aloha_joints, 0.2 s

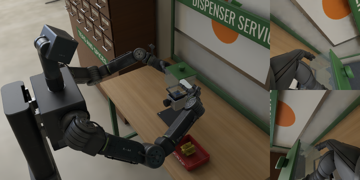R joints 49 16 -31 70 87 -49 66, 665 -5 1030, -5 100 6, 86 8 -51, 81, tips 13 -10 103, 20 89 104, 5 91 105, -8 34 55, -18 33 49. L joints 43 31 -25 84 79 -54 76, 654 125 1041, 10 -99 -9, -85 -14 51, 81, tips 14 10 103, 20 -89 104, 5 -91 105, -9 -34 55, -18 -32 50. Torso joints 720. Base. Camera 1 -973 1945, 29 73 -62, 91 -42 -7
[0.759, 0.543, -0.435, 1.459, 1.380, -0.949, 1.334, 1.00, 0.014, 0.010, 0.103, 0.020, -0.089, 0.104, 0.005, -0.091, 0.105, -0.009, -0.034, 0.055, -0.018, -0.032, 0.050, 0.847, 0.286, -0.549, 1.214, 1.520, -0.852, 1.150, 1.00, 0.013, -0.010, 0.103, 0.020, 0.089, 0.104, 0.005, 0.091, 0.105, -0.008, 0.034, 0.055, -0.018, 0.033, 0.049, 0.720, 0.000, 0.000, 0.000]

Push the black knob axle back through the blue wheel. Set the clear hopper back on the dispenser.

[0.769, 0.514, -0.451, 1.433, 1.371, -0.941, 1.327, 0.90, 0.014, 0.006, 0.104, 0.020, -0.089, 0.104, 0.006, -0.083, 0.107, -0.009, -0.034, 0.054, -0.018, -0.032, 0.049, 0.846, 0.270, -0.542, 1.183, 1.539, -0.852, 1.111, 1.00, 0.015, -0.011, 0.102, 0.020, 0.089, 0.104, 0.005, 0.084, 0.107, -0.008, 0.034, 0.055, -0.018, 0.033, 0.049, 0.720, 0.000, 0.000, 0.000]
